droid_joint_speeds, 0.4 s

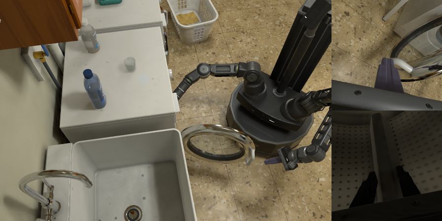R joints 62 71 55 60 -102 -12 -76, 792 -537 388, 98 -2 -19, -19 -19 -96, 39. L joints -11 14 -18 92 23 64 -41, 561 158 566, 23 -57 -79, -47 -78 42, 0. Torso joints 15. Camera 1305 113 2002, -40 -34 -85, -60 80 -4

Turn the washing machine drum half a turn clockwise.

[0.08, 0.10, 0.23, 0.01, 0.21, -0.37, 0.11, 0.65, 0.00, 0.00, 0.00, 0.00, 0.00, 0.00, 0.00, 1.00, 0.000]
